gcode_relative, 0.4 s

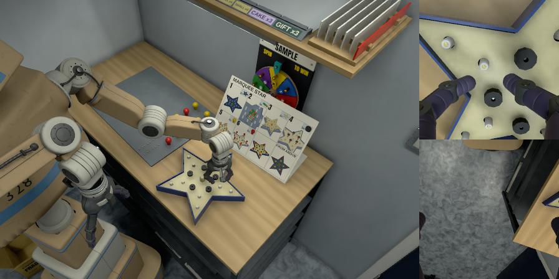R 347 -21 403, 0 0 -100, 0 100 0, 126, tips 0 -74 146, 0 74 147. L 482 392 69, 0 0 -100, -83 -55 0, 28, tips 0 23 146, 0 -22 146. Base. Camera 718 -253 1158, -25 58 -77, 91 41 1

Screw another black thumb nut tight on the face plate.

T2 G91 G1 X-2.9 Y-12.2 Z0.2 A0.0 B0.2 C45.1 S27.7
